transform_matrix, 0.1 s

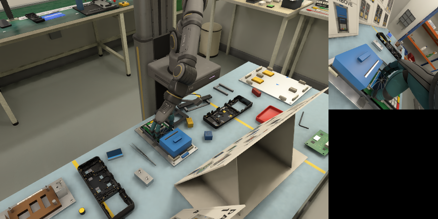R 374 -383 38, 0 0 -100, 1 -100 0, 48, tips 13 10 105, 18 69 105, 3 70 105. Base. Camera 833 -751 637, -59 48 -64, 64 77 -2
matrix: 1.000 0.012 -0.002 0.374 0.012 -1.000 -0.004 -0.383 -0.002 0.004 -1.000 0.038; gripper: 0.048; thumb: 0.013 0.010 0.105; index: 0.018 0.069 0.105; middle: 0.003 0.070 0.105
base: 0.000 0.000 0.000

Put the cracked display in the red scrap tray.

matrix: 1.000 0.011 -0.003 0.376 0.011 -1.000 -0.002 -0.379 -0.003 0.002 -1.000 0.060; gripper: 0.033; thumb: 0.013 0.021 0.104; index: 0.018 0.062 0.105; middle: 0.003 0.066 0.105
